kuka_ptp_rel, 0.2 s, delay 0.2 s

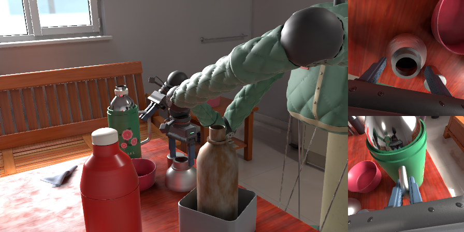R joints 15 29 -8 129 -158 85 20, 734 -300 167, 78 8 -62, 10 -100 0, 13. L joints 102 24 -118 108 -87 65 98, 691 -11 95, 0 0 -100, 30 -95 0, 84. Torso joints 620. Base. Camera 1090 975 573, -34 -89 -29, -93 37 -4

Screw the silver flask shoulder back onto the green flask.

R: GRIP(0.0)
L: PTP_REL {A1 -0.06, A2 0.00, A3 -0.02, A4 -0.02, A5 -0.06, A6 -0.03, A7 0.00}
